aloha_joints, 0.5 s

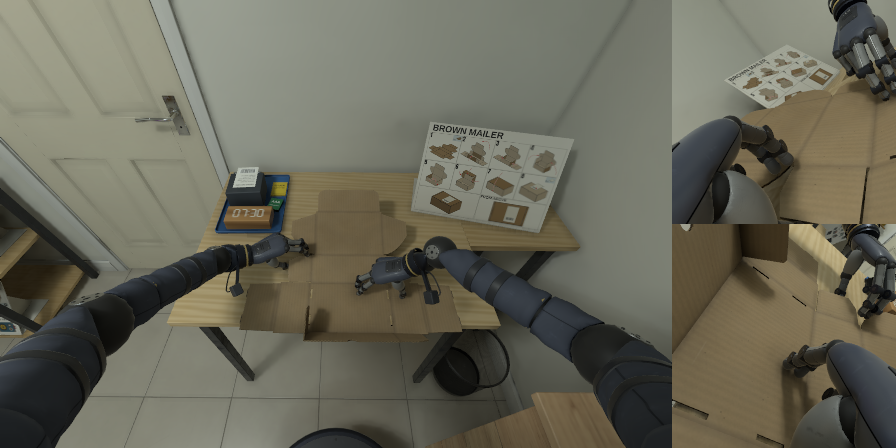R joints 38 34 -61 76 85 -52 -62, 509 -123 15, 2 2 -100, 15 99 3, 96, tips 15 -12 122, 24 106 124, 6 106 125, -10 40 66, -22 39 60. L joints 48 27 -81 40 -7 49 56, 607 113 34, 24 -56 -79, -31 72 -62, 50, tips 15 -15 125, 24 -79 126, 6 -79 125, -10 -40 66, -21 -39 60. Torso joints 788. Base. Head 0 48. Camera 126 1 718, 67 0 -74, 0 -100 0
[0.835, 0.467, -1.416, 0.704, -0.120, 0.860, 0.983, 0.52, 0.015, -0.015, 0.125, 0.024, -0.079, 0.126, 0.006, -0.079, 0.125, -0.010, -0.040, 0.066, -0.021, -0.039, 0.060, 0.671, 0.593, -1.064, 1.323, 1.481, -0.906, -1.077, 1.00, 0.015, -0.012, 0.122, 0.024, 0.106, 0.124, 0.006, 0.106, 0.125, -0.010, 0.040, 0.066, -0.022, 0.039, 0.060, 0.788, 0.000, 0.000, 0.000, -0.002, 0.836]

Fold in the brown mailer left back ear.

[0.861, 0.664, -1.486, 1.253, -0.147, 0.429, 1.088, 0.52, 0.016, -0.014, 0.125, 0.024, -0.079, 0.126, 0.006, -0.080, 0.125, -0.010, -0.040, 0.066, -0.021, -0.039, 0.060, 0.667, 0.577, -1.080, 1.287, 1.472, -0.915, -1.083, 0.91, 0.019, -0.008, 0.123, 0.024, 0.106, 0.124, 0.007, 0.098, 0.127, -0.010, 0.040, 0.067, -0.021, 0.039, 0.060, 0.787, 0.000, 0.000, 0.000, -0.004, 0.838]
